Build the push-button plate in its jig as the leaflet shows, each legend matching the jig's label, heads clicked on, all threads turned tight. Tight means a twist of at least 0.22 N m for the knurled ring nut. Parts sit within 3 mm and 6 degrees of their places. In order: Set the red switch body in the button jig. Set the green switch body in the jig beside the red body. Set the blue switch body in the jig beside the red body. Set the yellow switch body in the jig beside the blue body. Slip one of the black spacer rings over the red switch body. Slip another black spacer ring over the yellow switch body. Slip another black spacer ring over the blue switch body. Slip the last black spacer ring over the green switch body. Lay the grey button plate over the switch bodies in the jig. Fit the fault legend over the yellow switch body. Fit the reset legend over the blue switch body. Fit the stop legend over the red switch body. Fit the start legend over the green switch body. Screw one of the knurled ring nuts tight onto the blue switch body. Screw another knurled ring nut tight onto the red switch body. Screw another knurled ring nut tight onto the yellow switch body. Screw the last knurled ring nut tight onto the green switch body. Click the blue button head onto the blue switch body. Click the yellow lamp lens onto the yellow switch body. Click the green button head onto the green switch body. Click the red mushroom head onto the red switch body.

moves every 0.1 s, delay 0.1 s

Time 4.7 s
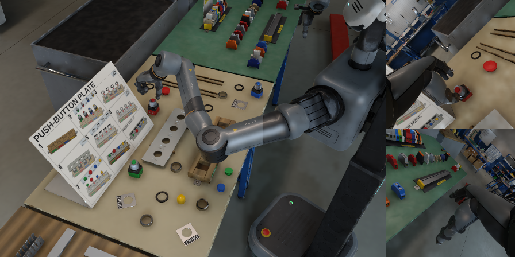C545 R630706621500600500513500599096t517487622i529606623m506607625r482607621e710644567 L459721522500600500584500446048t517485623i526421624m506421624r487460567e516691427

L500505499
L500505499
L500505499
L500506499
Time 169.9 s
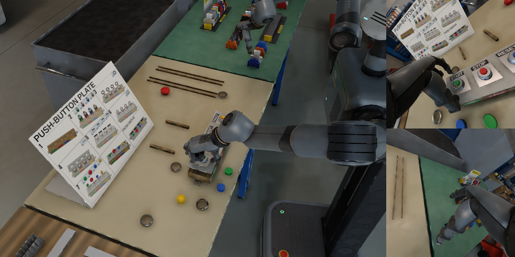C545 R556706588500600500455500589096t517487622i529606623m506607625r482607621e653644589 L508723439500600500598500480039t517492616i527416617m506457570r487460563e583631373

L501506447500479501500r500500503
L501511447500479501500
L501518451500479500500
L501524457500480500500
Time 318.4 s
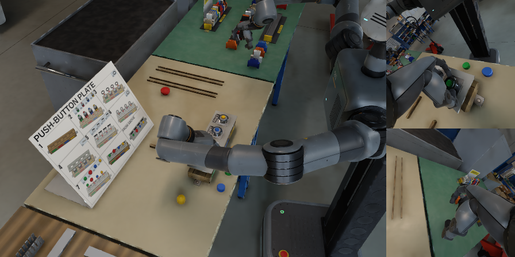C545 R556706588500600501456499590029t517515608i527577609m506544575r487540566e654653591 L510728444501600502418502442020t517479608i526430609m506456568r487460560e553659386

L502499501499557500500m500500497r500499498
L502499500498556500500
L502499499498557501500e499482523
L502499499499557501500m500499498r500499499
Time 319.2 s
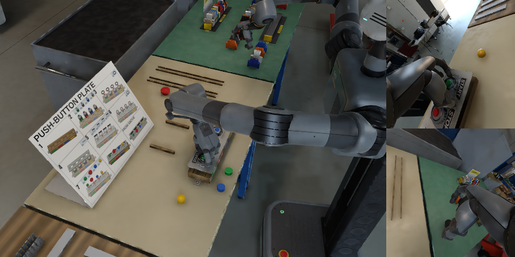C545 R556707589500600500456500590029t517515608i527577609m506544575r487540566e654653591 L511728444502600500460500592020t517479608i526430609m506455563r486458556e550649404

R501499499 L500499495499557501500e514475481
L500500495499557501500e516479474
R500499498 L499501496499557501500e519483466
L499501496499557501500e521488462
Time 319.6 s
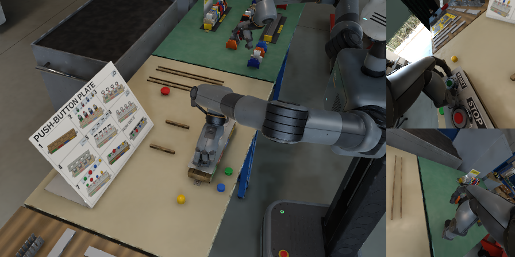C545 R557707589500600500456500590029t517515608i527577609m506544575r487540566e654653591 L510728444500600500542500591020t518480609i526431609m506455563r486458556e555639396

L499501497500557500500e525493457
L498501497500557500500
L499501497500555500500
L499501497501544500500
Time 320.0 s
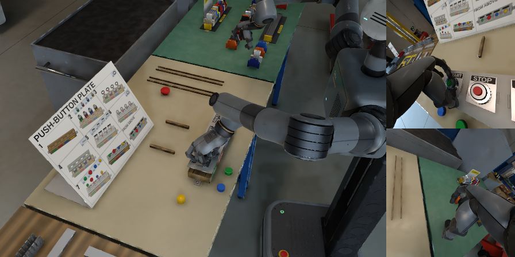C545 R556707589500600500456500590029t517515608i527577609m506544575r487540566e654653591 L510728444500600500592500539020t518480608i526430609m506455563r486458556e565636379

L499501497501531501500
R500500500 L499501498501516501500
L499501498500505500500
hold
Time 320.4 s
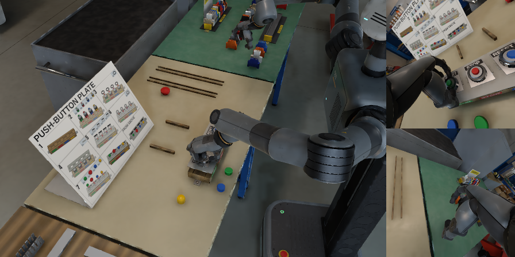C545 R556706588500600500456500590029t517515608i527577609m506544575r487540566e654653591 L510727444499600500598501482020t518479608i526430609m506455563r486458556e572639369

hold
L500500499500500500500
hold
hold
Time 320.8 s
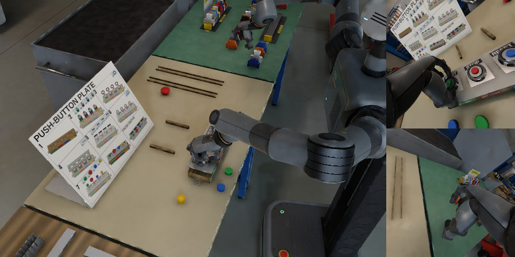C545 R556706589500600500456500590029t517515608i527577609m506544575r487540566e654653591 L510727444499600499598501481020t517479608i526430609m506455563r486458556e572638369

hold
L500500500
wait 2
L500500499
hold
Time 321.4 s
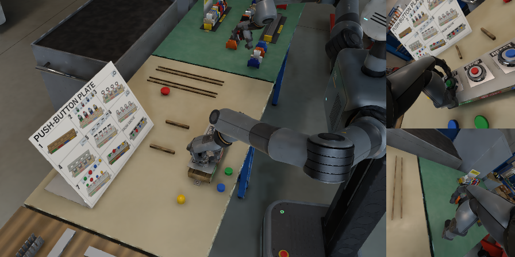C545 R556706588500600500456500590029t517515608i527577609m506544575r487540566e654653591 L510727444499600500598501481020t517479608i526430609m506455563r486458556e572638369

L500500498500499500500t500495499i499505499
L499501497501497500500t500501500i500500501
L499500497501490500500i500499500
L499498497500481500500t500502500i500498500
L500498498500468500500t500502500i500498499
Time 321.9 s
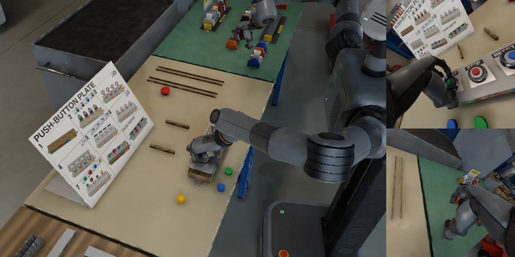C545 R557706589500600500456500590029t517515608i527577609m506544575r487540566e654653591 L510727443499600500599501487022t517480608i526429610m506455563r486458556e571638369

L501499499500454500500t500504500i500497500
L502499500500446500500i500497500e473496542
L502499501499443501500
L502499502499443501500t500499500m500501504r500501503
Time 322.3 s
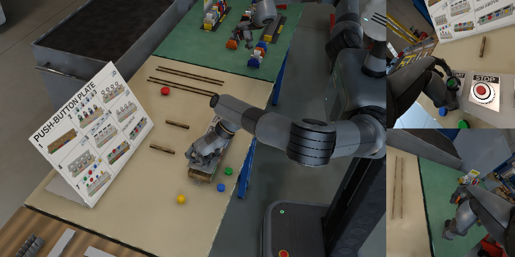C545 R556706588500600500456499590029t517515608i527577609m506544575r487540566e654653591 L510727442500600501588500547027t517484608i526426610m506455563r486458556e563637381

L502500502499443500500t500498499m500502507r500501505
L502500502500443500500m500501509r500500506e482515535
L502500502500443500500i500500499r500501506
L501500502500443500500m500499505r500501505
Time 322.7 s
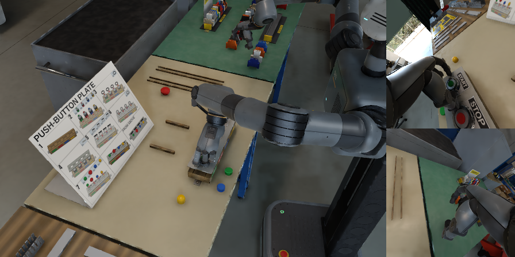C545 R556706588500600500456499590029t517515608i527577609m506544575r487540566e654653591 L511727443500600500522501597025t517483608i527425610m506457569r487459561e553641398

L500500503500444500500r500501504
L500500503500444500500
L500501502500444500500
L499501501500444500500
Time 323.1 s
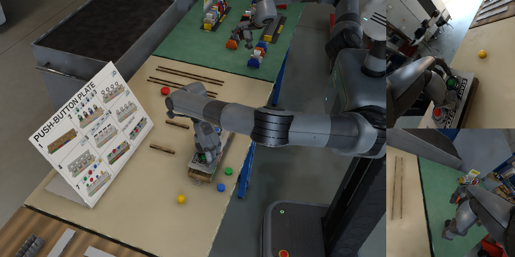C545 R556706589500600500456500590029t517515608i527577609m506544575r487540566e654653591 L511727444501600499441501581025t517483607i527425609m506456574r487460566e549651404

L498500501500443501500e500515485
L498500501500444501500
R501500500 L498500500501444501500
L498501500501443501500
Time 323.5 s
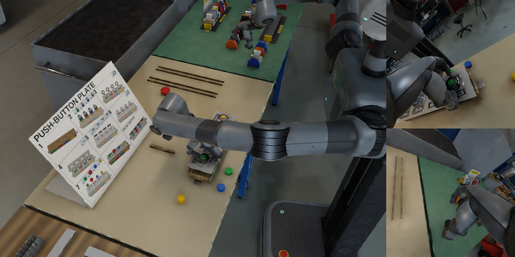C545 R556706588500600500456500590029t517515608i527577609m506544575r487540566e654652591 L510727445501600499400501510026t517483607i527425609m506456574r487460567e548659399

L499501499501443500500e517497457
L499500499501443500500
L499500499500442501500
L499500499500443501500
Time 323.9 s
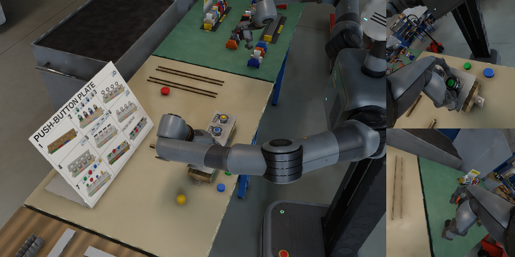C545 R556706588500600500456500590029t517515608i527577609m506544575r487540566e654653591 L509727445502600500427502432026t517483607i527425609m506456574r487460567e555659382

L499500498501443501500
L500500498501445502500
L501500498500446502500
L501499499500453501500
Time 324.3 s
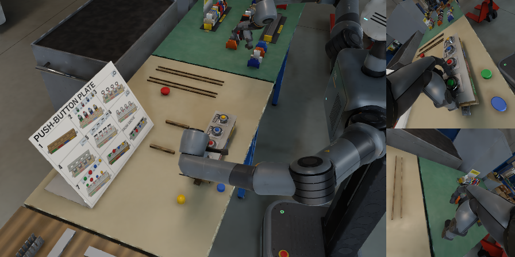C545 R556706588500600500456500590029t517515608i527577609m506544575r487540566e654653591 L509728444501600501503500400026t517483607i527425609m506456574r487460567e568654365

L501500500501464501500
L501502500501476501500e508482501
hold
L500500500500497500500
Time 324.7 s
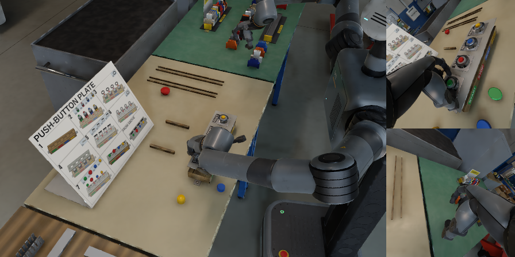C545 R557706589500600500456500590029t517515608i527577609m506544575r487540566e654653591 L509728444499600501553501415026t517483607i527425609m506456574r487460567e575646362

hold
hold
L501500500500501500500
hold
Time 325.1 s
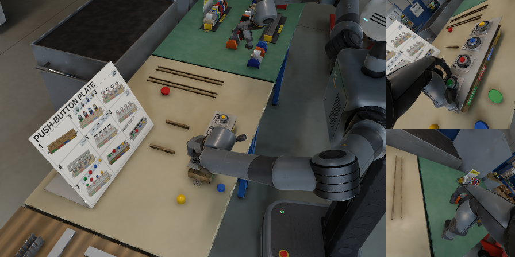C545 R556706588500600500456500590029t517515608i527577609m506544575r487540566e654653591 L509728444499600502558502418026t517483607i527425609m506456574r487460567e575645363

hold
Lt500495500i499505500
L500500500500501500500
L500500500500504500500
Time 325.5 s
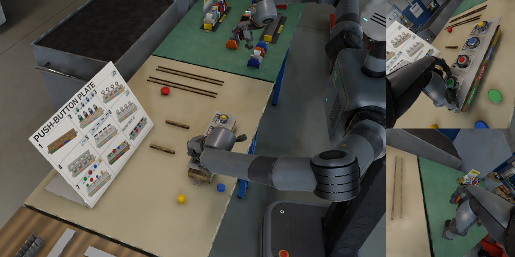C545 R556706588500600500456500590029t517515608i527577609m506544575r487540566e654653591 L509728444499600501557502418023t517481608i526428609m506456574r487460567e575645363

L500499501500509500500t500501500i500500501
L500500501500517500500t501495499i500505498m500500499r500500499
L499500501500527500500t501489497i499512495m500500497r500500497
L499501501500540500500t502483495i499516492
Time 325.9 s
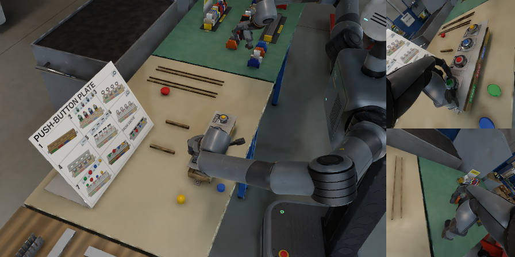C545 R557706588500600500456500590029t517515608i527577609m506544575r487540566e654653591 L509728444499600501540501408021t517480608i526430609m506456574r487460566e574648362

L500500502500552500500i499515493m500500497r500500497
L500500502500557500500t502483495i499516493m500500497r500500497
L500499502500558500500m500500497e466513537
L501499502500558500500m500500497r500500497
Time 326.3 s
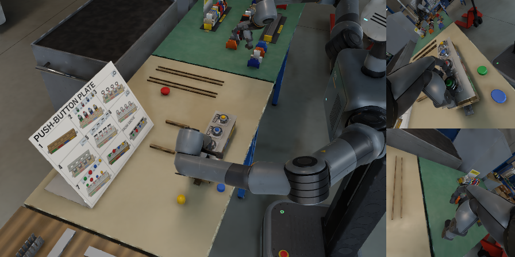C545 R556706588500600500456499590029t517515608i527577609m506544575r487540566e654653591 L509728444500600501466501406019t516478608i526430609m506456570r487459562e564657369

L501499502500559500500m500500497r500500497
L502499502499558500500
L502499502499558500500m500500497r500499497e480499548
L502499501499558500500
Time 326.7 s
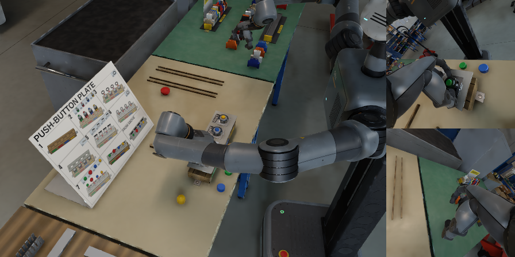C545 R556706588500600501456499590029t517515608i527577609m506544575r487540566e654653591 L510728445501600502406501465019t516478608i526430609m506456567r487459559e552661387

L502499500498559500500
L502499499498559500500m500499498r500499499
L502498499498556501500
L502498499498545501500
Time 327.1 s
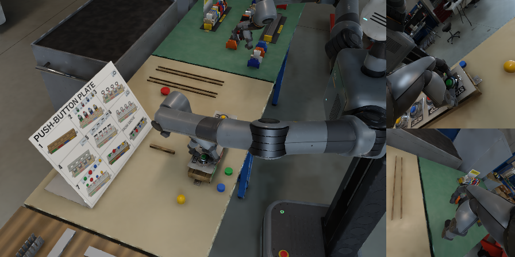C545 R556706589500600500456500590029t517515608i527577609m506544575r487540566e654653591 L511728445502600501412501548019t516478608i526430609m506455564r487458557e548658401

L501499499499532500500e502485507
L501499499499517500500
hold
hold
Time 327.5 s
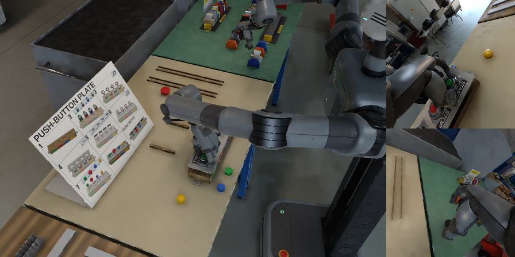C545 R556706589500600500456500590029t517515608i527577609m506544575r487540566e654653591 L511728445502600500438501578019t516478608i526430609m506455563r486458557e548652404

L501498499499501501500t503481493i498519491
L501498499499506501500t504477491i498522488
L501499499499511501500t504476491r500499500
L501499498499517501500
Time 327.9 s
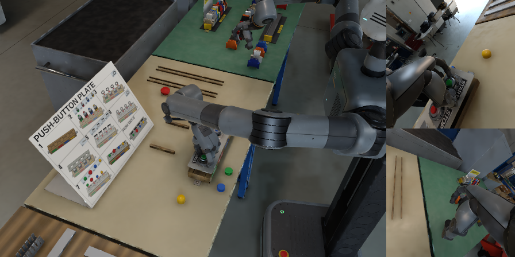C545 R556706588500600500456500590029t517515608i527577609m506544575r487540566e654653591 L511728444502600500443501582019t516478608i526430609m506455563r486458557e549652404

L501499498499523501500i498523488
L501499498499525501500
L501499497499525501500
L501499497499526501500
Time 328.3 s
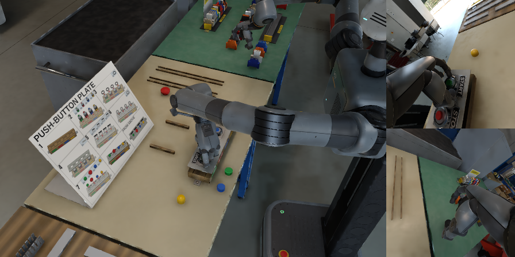C545 R556707589500600500456500590029t517515608i527577609m506544575r487540566e654653591 L511728444501600500471501596019t516479608i526431609m506455563r486457557e550649404

L501499497499526501500
L500499497499525501500
L500499497499526501500
L500500497500526500500
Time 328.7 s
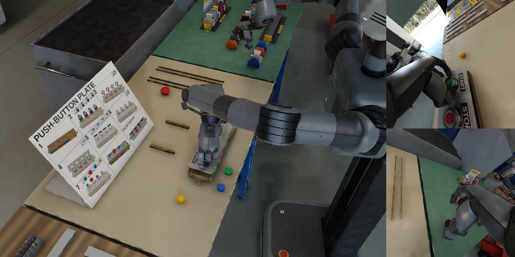C545 R556707589500600500456500590029t517515608i527577609m506544575r487540566e654653591 L511728444501600500508500600020t519479609i526431609m506455563r486457557e552645401

L501500500500494500500
hold
Lt502474488
hold
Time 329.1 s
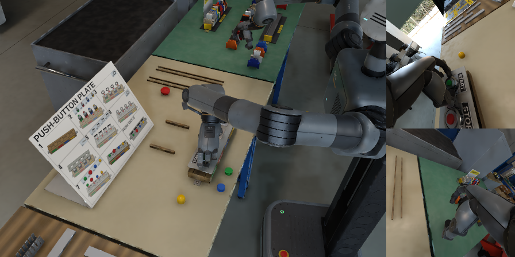C545 R556707588500600500456500590029t517515608i527577609m506544575r487540566e654653591 L511728444502600500507500600019t516479609i526431609m506455563r486457557e552645400

hold
L501500499
Lt505475489
L501500500499503501500
